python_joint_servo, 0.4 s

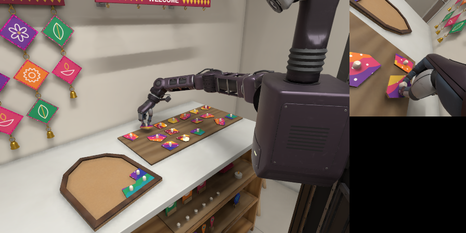R joints 79 56 -89 51 127 -59 -66, 578 -373 814, 3 3 -100, 68 73 5, 3, tips 12 27 105, 13 49 106, 5 37 60, -8 34 53, -18 33 49. Torso joints 559. Base. Camera 204 484 1255, 23 -88 -40, -97 -24 -3
arm.servo_j([1.380, 0.982, -1.550, 0.885, 2.208, -1.030, -1.154])
arm.gripper.move(0.003)
arm.move_thumb(0.012, 0.027, 0.105)
arm.move_index(0.013, 0.049, 0.106)
arm.move_middle(0.005, 0.037, 0.060)
arm.move_ring(-0.008, 0.034, 0.053)
arm.move_little(-0.018, 0.033, 0.049)
torso.move(0.559)
base.move(0.000, 0.000, 0.000)

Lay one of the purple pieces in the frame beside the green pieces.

arm.servo_j([1.399, 0.990, -1.547, 0.898, 2.196, -1.044, -1.135])
arm.gripper.move(0.001)
arm.move_thumb(0.013, 0.031, 0.104)
arm.move_index(0.013, 0.047, 0.105)
